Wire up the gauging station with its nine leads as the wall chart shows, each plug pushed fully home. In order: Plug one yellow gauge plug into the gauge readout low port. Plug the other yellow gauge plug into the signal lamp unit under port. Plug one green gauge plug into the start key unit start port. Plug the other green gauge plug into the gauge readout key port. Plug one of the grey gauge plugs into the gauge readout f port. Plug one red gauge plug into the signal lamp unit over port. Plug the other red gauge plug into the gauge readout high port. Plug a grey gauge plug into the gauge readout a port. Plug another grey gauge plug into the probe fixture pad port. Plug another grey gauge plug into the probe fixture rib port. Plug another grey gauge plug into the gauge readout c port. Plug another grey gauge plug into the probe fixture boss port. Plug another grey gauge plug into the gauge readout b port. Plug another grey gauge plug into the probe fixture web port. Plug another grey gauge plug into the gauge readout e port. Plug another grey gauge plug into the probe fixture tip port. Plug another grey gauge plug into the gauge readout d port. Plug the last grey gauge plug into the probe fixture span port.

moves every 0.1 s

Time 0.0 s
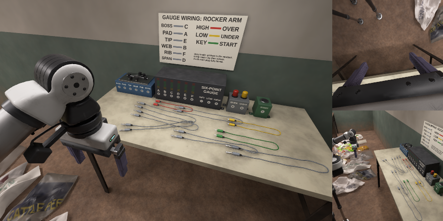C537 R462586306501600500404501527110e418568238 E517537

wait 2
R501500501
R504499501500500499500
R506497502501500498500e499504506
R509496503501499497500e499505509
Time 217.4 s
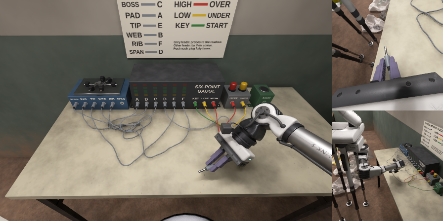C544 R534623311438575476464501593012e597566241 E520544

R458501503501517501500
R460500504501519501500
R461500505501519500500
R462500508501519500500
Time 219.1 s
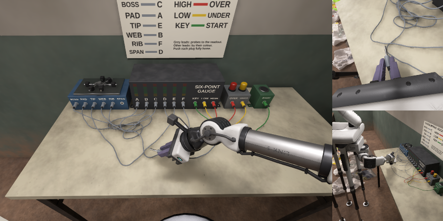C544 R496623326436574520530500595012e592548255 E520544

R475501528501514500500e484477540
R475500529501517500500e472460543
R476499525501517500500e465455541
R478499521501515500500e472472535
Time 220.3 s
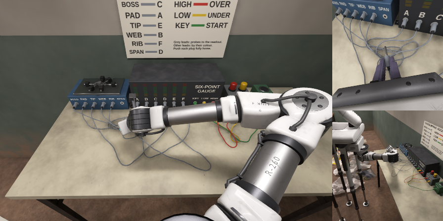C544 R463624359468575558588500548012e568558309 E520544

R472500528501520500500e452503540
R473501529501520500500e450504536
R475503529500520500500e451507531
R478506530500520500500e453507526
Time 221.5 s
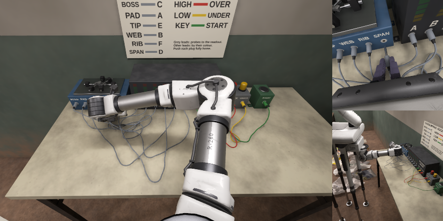C544 R447630382499575566600499502012e533565330 E520544

R500497506499501500500
R499496507
R500497508499501500500
R500498509
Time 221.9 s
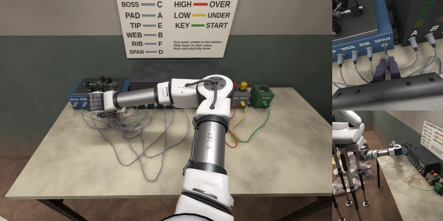C544 R447629385500576565600499500012e533565331 E520544

R500499509
R500499510
R500499510
R500500511500500500500
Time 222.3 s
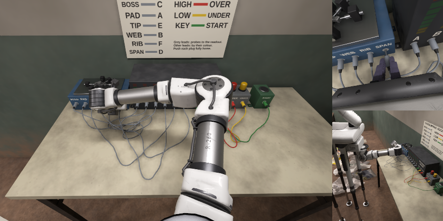C544 R447629388500576565600499500012e532565331 E520544

R500500510
R500500508
hold
hold
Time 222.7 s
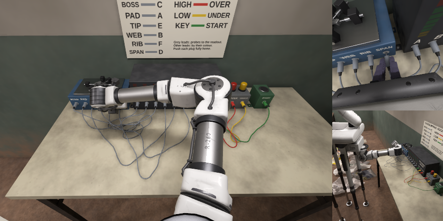C544 R446629390500577564600499500012e531565331 E520544

R500500509
R500501514
R500501516
R500502515
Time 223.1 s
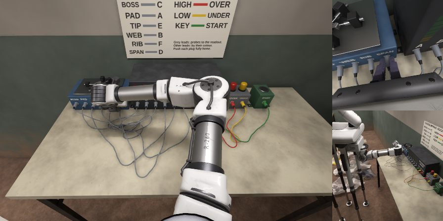C544 R446629393500577564600499500012e531566331 E520544

R500501511
hold
R501501507
R501500503
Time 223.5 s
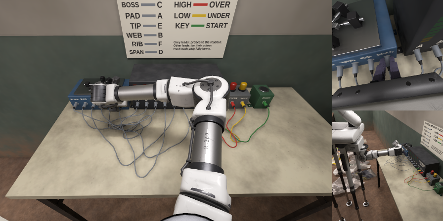C544 R446629393500577564600499500012e530566332 E520544

R501500502
hold
hold
R500500500500500500500
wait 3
R500500500500500500520
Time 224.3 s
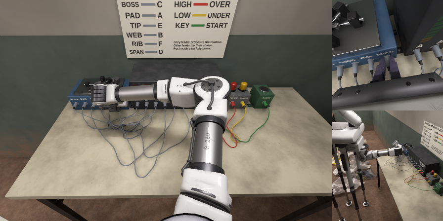C544 R446629393500577564600500501012e531566331 E520544

hold
hold
hold
hold
hold
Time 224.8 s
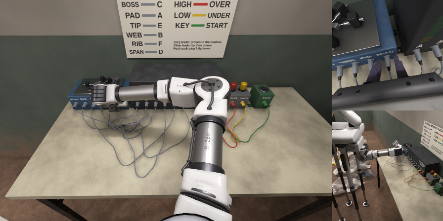C544 R446629393500577564600500501032e531566331 E520544

R502496496501500500500
R506485487
R515477479
R532477476
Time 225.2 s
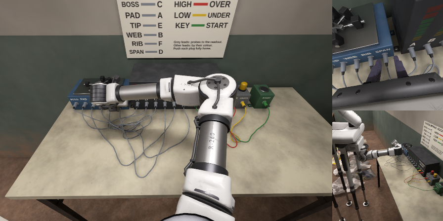C544 R449624388500576565600500501032e535562329 E520544

R546483478
R554489483
R556492486
R557494488e549491464
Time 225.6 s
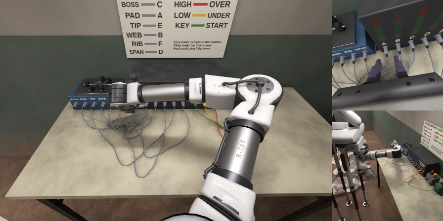C544 R470618381499576565600500501032e555558319 E520544

R558494488e548491459
R557494488e543493457
R557494488
R557495489501500499500
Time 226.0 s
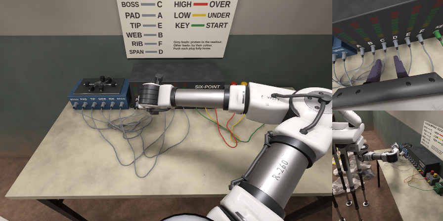C544 R490615377499576565600500501032e574555301 E520544

R557495491
R557494493
R558494494e525498447
R558495496e520500450
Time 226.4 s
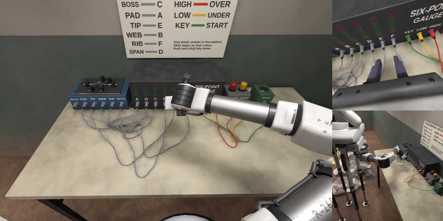C544 R517612373500575566600500501032e588555280 E520544

R558495497e516501452
R557495498e513502455
R558494499e509502459
R558495499e507503463
